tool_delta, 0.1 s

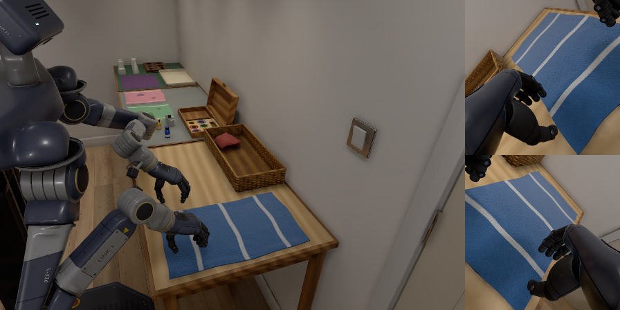R -104 651 620, 4 100 3, 82 -5 58, 50, tips 15 14 124, 21 79 125, 4 80 125, -12 80 121, -28 81 109. L -174 650 813, 5 100 1, -100 5 -9, 50, tips 15 -14 125, 21 -79 125, 4 -80 125, -13 -80 122, -28 -82 109. Base. Camera 1507, 2 50 86, 100 -4 0

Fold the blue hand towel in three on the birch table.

R502500499500499500500t500501500m500500500r500500500l500500500 L498501500500500500501t500500500i501500501m500500499r500500500l500500500 B506484500
